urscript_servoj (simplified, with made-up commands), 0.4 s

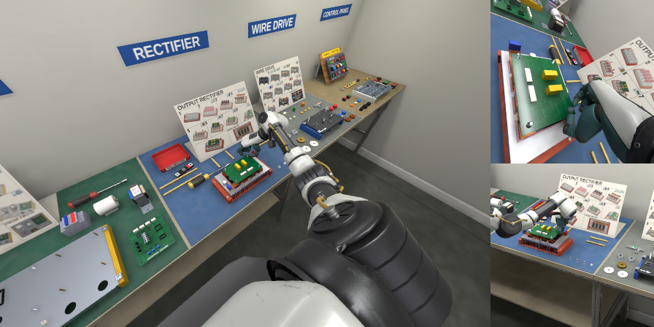R joints 27 40 68 71 -79 -60, 509 -443 80, 5 6 -100, 70 71 7, 8, tips 18 29 106, 18 61 108, 6 43 70, -10 41 62, -22 39 56. Torso joints 447. Base. Head -39 48. Camera 54 -56 698, 52 -42 -75, -63 -77 0
servoj([0.4792, 0.6952, 1.1830, 1.2350, -1.3732, -1.0541])
rq_move(233)
set_thumb([0.018, 0.029, 0.106])
set_index([0.018, 0.061, 0.108])
set_middle([0.006, 0.043, 0.070])
set_ring([-0.010, 0.041, 0.062])
set_little([-0.022, 0.039, 0.056])
set_torso([0.447])
set_base([0.000, 0.000, 0.0000])
set_head([-0.6853, 0.8384])

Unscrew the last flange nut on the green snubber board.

servoj([0.1955, 0.6866, 1.5612, 0.8112, -1.0427, -0.1978])
rq_move(236)
set_thumb([0.018, 0.031, 0.106])
set_index([0.018, 0.062, 0.108])
set_middle([0.006, 0.043, 0.072])
set_ring([-0.010, 0.041, 0.064])
set_little([-0.022, 0.039, 0.058])
set_base([0.000, 0.000, 0.0002])
